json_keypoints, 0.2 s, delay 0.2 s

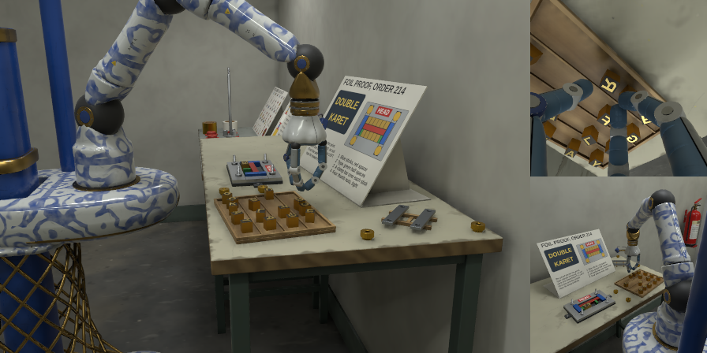R 507 -216 71, -1 0 -100, 36 -93 -1, 20, tips 0 -37 147, 7 4 147, -7 4 147. Base. Camera 291 -1189 359, 13 96 -26, 99 -14 -2
{"arm": {"points": [508.1, -216.2, 190.7, 499.7, -197.0, 70.8, 514.0, -234.3, 70.5], "thumb": [0.0, -37.3, 146.8], "index": [7.2, 4.1, 147.0], "middle": [-7.4, 4.1, 147.1]}, "base": [0.0, 0.0, 0.000]}

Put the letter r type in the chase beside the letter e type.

{"arm": {"points": [508.1, -217.7, 178.2, 500.6, -199.8, 58.2, 514.3, -236.0, 58.2], "thumb": [0.0, -37.1, 146.8], "index": [6.2, 4.1, 146.7], "middle": [-7.0, 3.2, 146.6]}, "base": [-0.1, 0.2, 0.000]}
